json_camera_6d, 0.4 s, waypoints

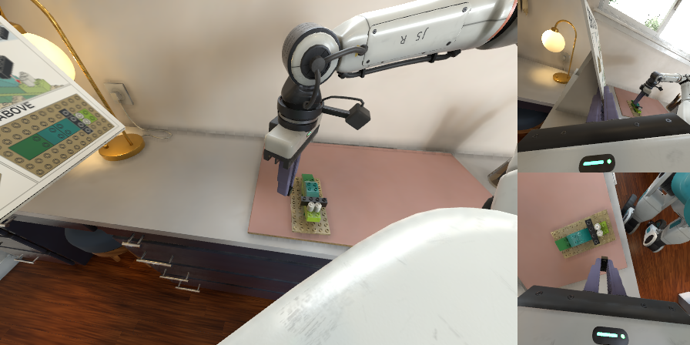R 62 32 408, -1 70 71, -56 59 -58, 14. L -408 63 15, 29 -50 81, 85 -25 -46, 3. Base. Camera 439, 0 -70 -71
{"right": {"position": [0.062, 0.032, 0.408], "rotation": [0.827, 0.404, -0.390, -0.562, 0.588, -0.582], "gripper": 0.014}, "left": {"position": [-0.408, 0.063, 0.015], "rotation": [-0.435, -0.827, -0.356, 0.852, -0.249, -0.461], "gripper": 0.003}, "base": [0.000, 0.000, 0.000]}

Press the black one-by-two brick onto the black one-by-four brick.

{"right": {"position": [0.129, 0.037, 0.408], "rotation": [0.992, 0.091, -0.091, -0.128, 0.707, -0.695], "gripper": 0.000}, "left": {"position": [-0.408, 0.062, 0.014], "rotation": [-0.438, -0.821, -0.366, 0.850, -0.246, -0.465], "gripper": 0.000}, "base": [0.000, 0.000, 0.001]}
